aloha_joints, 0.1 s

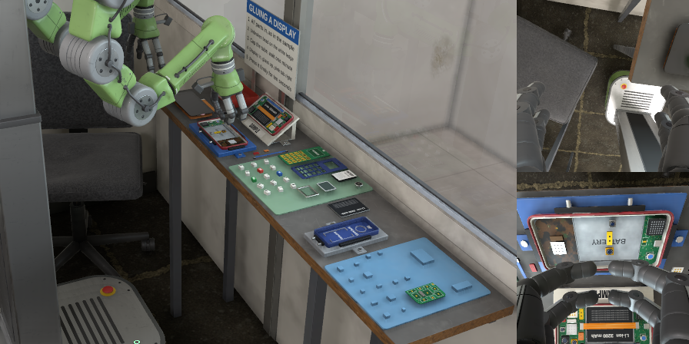R joints -22 -16 41 90 126 134 61, 448 -69 51, 17 0 -98, 0 100 0, 11, tips 18 -13 130, 18 14 130, -18 13 131, -18 -13 130. L joints 23 -37 62 90 66 -155 140, 352 314 79, 0 0 -100, 12 -99 0, 126, tips 18 74 147, 18 -74 147, -18 -74 147, -18 74 147. Torso joints 737. Base. Camera -406 -1742 961, 43 76 -49, 88 -47 5
[0.407, -0.642, 1.081, 1.577, 1.157, -2.707, 2.436, 1.00, 0.018, 0.074, 0.147, 0.018, -0.074, 0.147, -0.018, -0.074, 0.147, -0.018, 0.074, 0.147, -0.378, -0.280, 0.709, 1.577, 2.207, 2.335, 1.064, 0.09, 0.018, -0.013, 0.130, 0.018, 0.014, 0.130, -0.018, 0.013, 0.131, -0.018, -0.013, 0.130, 0.737, 0.000, 0.000, 0.000]

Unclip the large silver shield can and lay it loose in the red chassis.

[0.407, -0.639, 1.077, 1.578, 1.157, -2.707, 2.436, 1.00, 0.018, 0.074, 0.147, 0.018, -0.074, 0.147, -0.018, -0.074, 0.147, -0.018, 0.074, 0.147, -0.355, -0.300, 0.739, 1.583, 2.186, 2.368, 1.017, 0.09, 0.018, -0.013, 0.130, 0.018, 0.014, 0.130, -0.018, 0.013, 0.130, -0.018, -0.013, 0.130, 0.737, 0.000, 0.000, 0.000]
